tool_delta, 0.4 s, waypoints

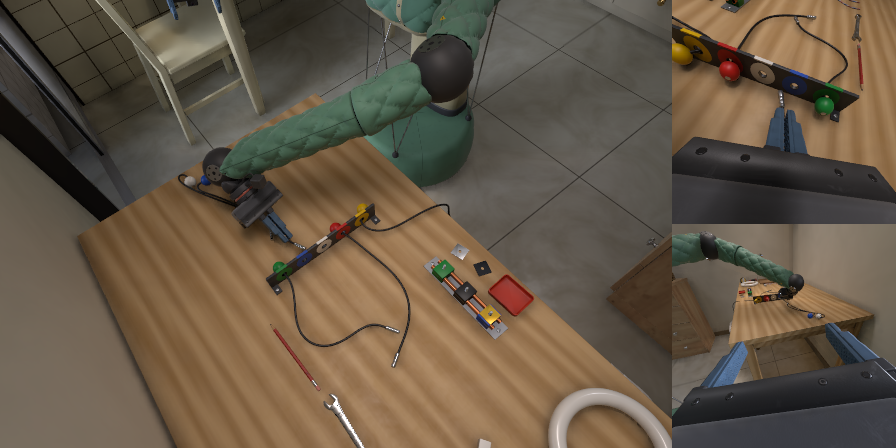R -458 695 1118, 35 15 -92, -91 -18 -38, 110. L -203 856 475, 59 58 -55, -69 1 -73, 3. Camera 1642, -9 86 50, 100 10 0

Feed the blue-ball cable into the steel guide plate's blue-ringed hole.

R500500500 L501504499489500507497
